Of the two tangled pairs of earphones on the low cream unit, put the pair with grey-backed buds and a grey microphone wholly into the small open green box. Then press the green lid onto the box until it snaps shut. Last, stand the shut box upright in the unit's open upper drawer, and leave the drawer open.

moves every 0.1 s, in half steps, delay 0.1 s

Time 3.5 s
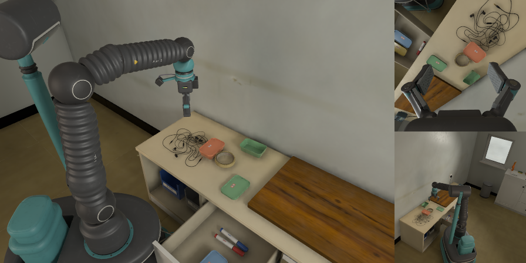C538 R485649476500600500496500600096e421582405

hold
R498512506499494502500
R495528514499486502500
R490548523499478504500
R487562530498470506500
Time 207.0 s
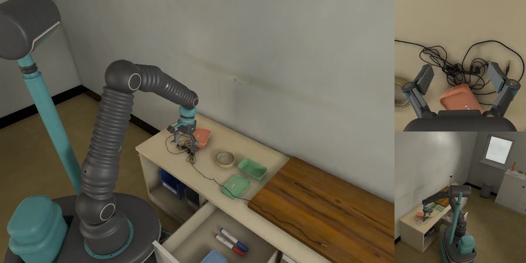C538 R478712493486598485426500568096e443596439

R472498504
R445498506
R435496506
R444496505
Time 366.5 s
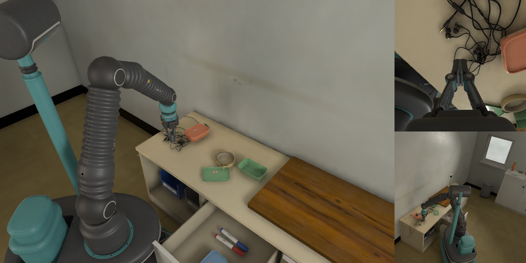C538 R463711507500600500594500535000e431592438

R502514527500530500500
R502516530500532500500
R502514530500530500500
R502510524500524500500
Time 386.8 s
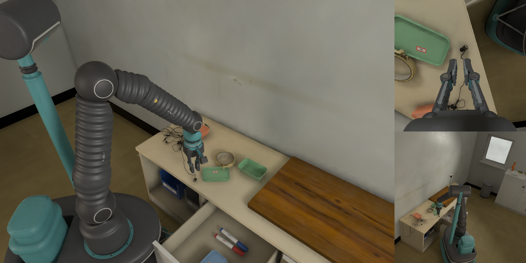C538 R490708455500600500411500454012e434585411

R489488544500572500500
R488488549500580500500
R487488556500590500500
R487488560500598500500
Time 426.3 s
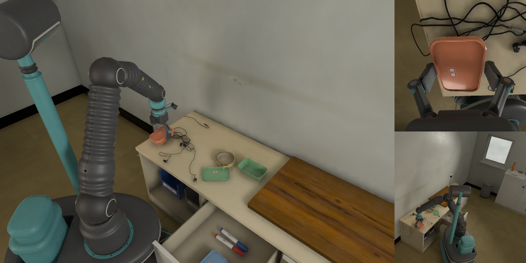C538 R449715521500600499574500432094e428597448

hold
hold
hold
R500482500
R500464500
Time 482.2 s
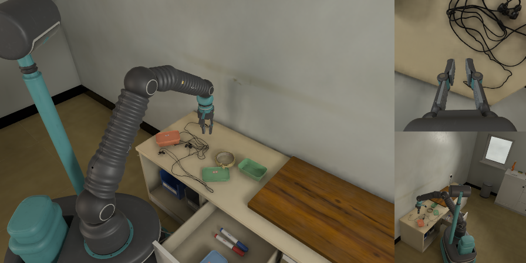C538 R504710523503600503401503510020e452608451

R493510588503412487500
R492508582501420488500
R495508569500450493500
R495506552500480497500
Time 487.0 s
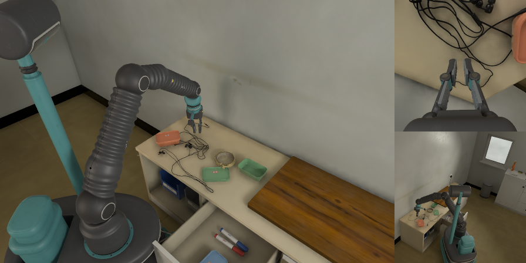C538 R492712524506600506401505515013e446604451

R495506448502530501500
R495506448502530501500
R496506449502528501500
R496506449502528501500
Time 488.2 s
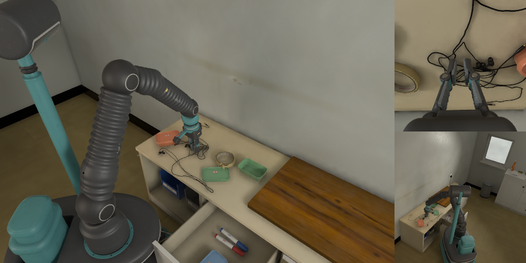C538 R489716495506600506426500567013e442594434

R500516500
hold
R498506499500500500487
hold
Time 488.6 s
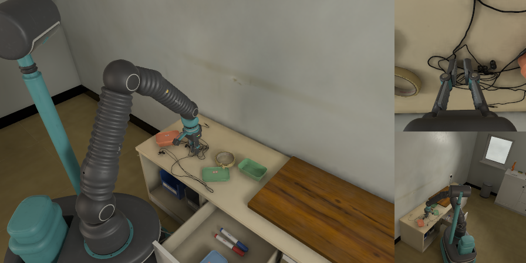C538 R489718494506600506427500568013e443594435

hold
hold
hold
hold
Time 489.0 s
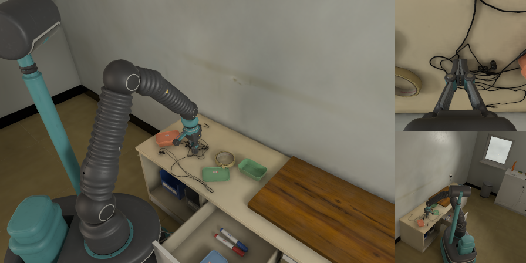C538 R489718494507600506427501568000e443594435

hold
hold
R496496499496500505500
R495486496493500510500
R495480496493498510500
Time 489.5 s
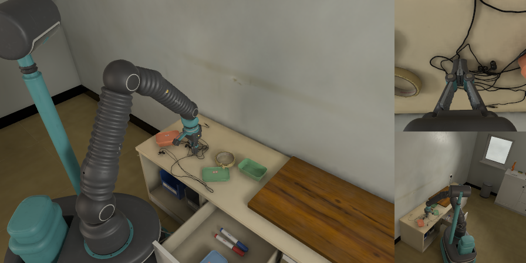C538 R489718494506600505427500568000e443594435

R495478496492498507500
R497486498494500505500
hold
hold
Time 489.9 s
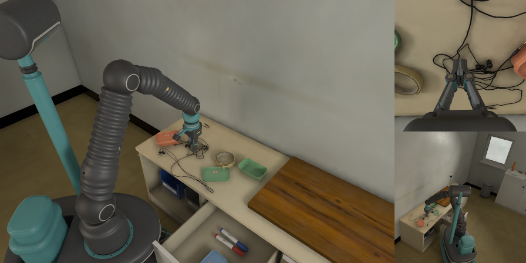C538 R488714493500600500426500568000e443594435

hold
R502486507501492498513
R504470518501482498500
R510462543501460498500
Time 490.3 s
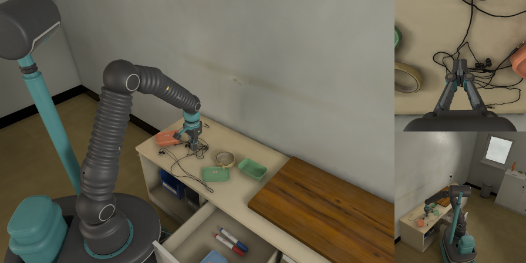C538 R489712494500600500424500565000e443594435

R518468569502440497500
R526480598504422495500
R531490617502414494500
R536502631502410494500
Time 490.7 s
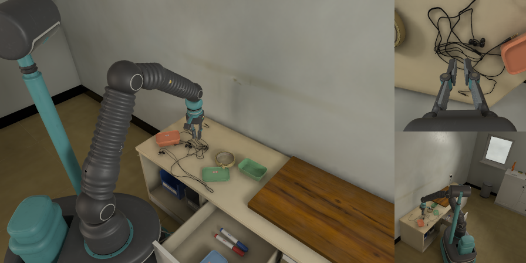C538 R493707511502600502403502524013e444597440

R538512635503412492500
R535524628503418492500
R530530612502428491500
R522534583502448494500
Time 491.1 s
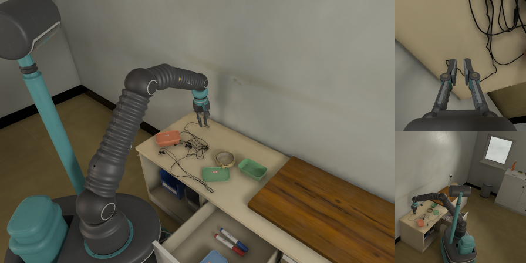C538 R500710538505600505407506463013e450611457

R514534554501470496500
R508528526501488498500
R503522510
R502518501
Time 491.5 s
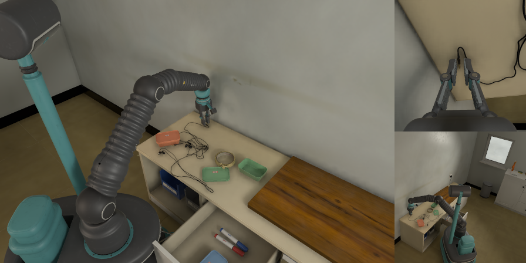C538 R503716548505600506416508446013e454623466

R501518498501500498487
R501510498
hold
hold
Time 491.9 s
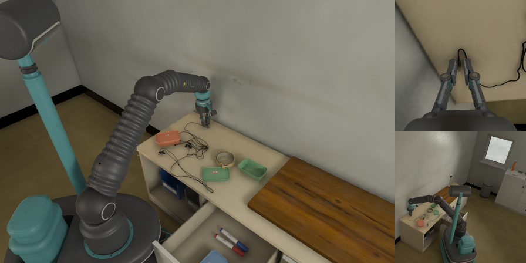C538 R503718548506600506416509446010e454624467

R498506499
hold
hold
hold
R488484499502508501500
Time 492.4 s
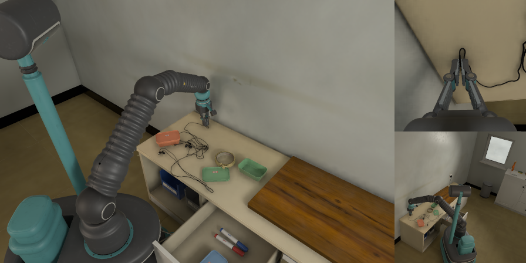C538 R503718548506600507416509446003e454623467

R476464499503518500500
R466450504502526501500
R461458511499528504500
R455464516498532506500
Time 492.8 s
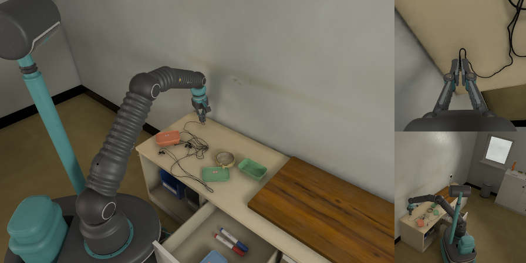C538 R498711548507600507410509458003e451619465

R450466519496536505500
R447468520495538506500
R446470521497538508500
R447472523497538508500
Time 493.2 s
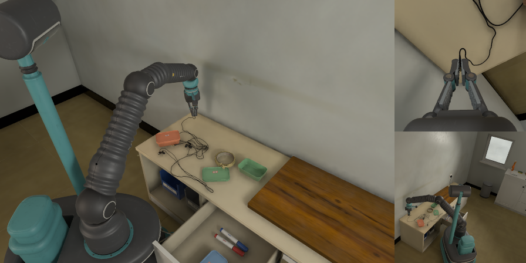C538 R487704552504600503402504483003e446618467

R448476525495538506500
R444486530496538505500
R440494535500538503500
R437502540500538503500
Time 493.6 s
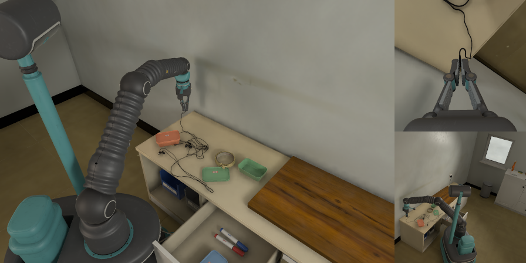C538 R475700558501600500401501510003e442620470

R436508541500538500500
R436512544500538500500
R436510544500538500500
R437510542502538501500
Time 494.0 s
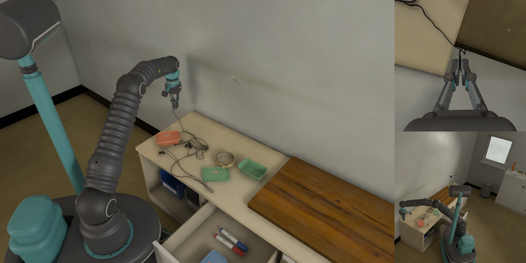C538 R462702567500600500407500538003e436624475

R440510539502536501500
R453508532502530501500
R466506524500522500500
R482502514
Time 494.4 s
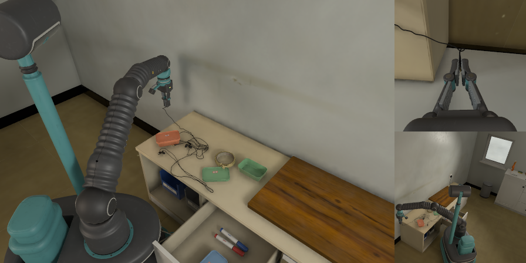C538 R450704575500600500419500559003e431631481

hold
hold
hold
R502498494500540500500
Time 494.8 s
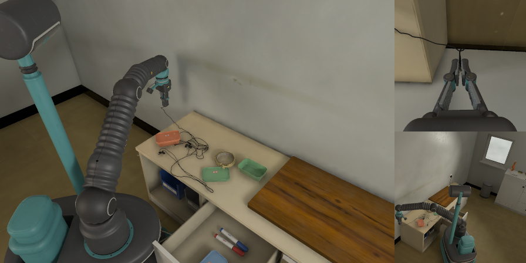C538 R449704576500600500421500561003e430633482

R505498491500580500500
R505498486500596500500
R506500482500596500500
R503500480500596500500
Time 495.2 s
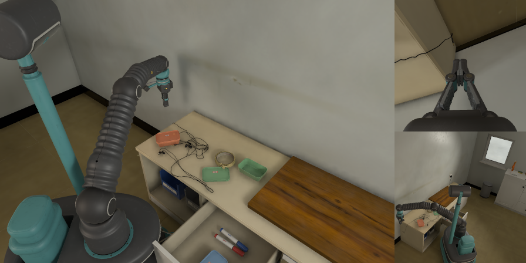C538 R450704574500600500463500593000e430631481

R501500483500580500500
R497500490500542500500
hold
R500498500
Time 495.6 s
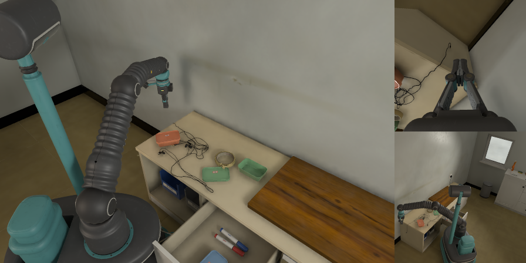C538 R450704571500600500507500600000e430627479

R500500500500500500500
hold
hold
hold
